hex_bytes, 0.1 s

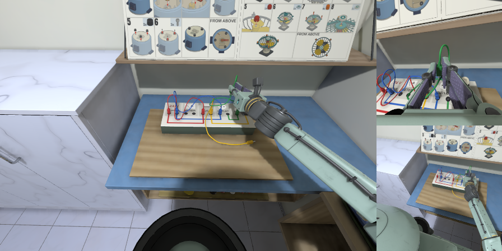R 187 327 526, -18 17 97, 98 15 15, 12. Base. Camera 1347, 0 72 70, 100 0 0

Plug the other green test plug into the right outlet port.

71B84181F89C81D77DFFF800800800
